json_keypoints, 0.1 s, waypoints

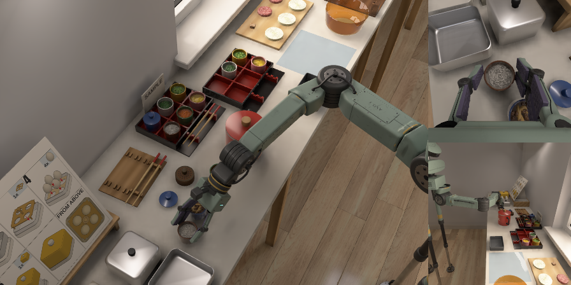R 728 388 53, 21 66 -72, 95 -30 0, 58. Base. Camera 335 884 1247, 32 -52 -79, -84 -54 1
{"arm": {"points": [703.5, 308.6, 139.3, 691.1, 400.1, 53.2, 765.8, 376.3, 52.8]}, "base": [0.0, 0.0, 0.000]}

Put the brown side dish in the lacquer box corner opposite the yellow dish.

{"arm": {"points": [702.4, 309.1, 139.7, 697.6, 399.0, 53.8, 759.8, 378.5, 53.9]}, "base": [0.5, -0.2, 0.000]}
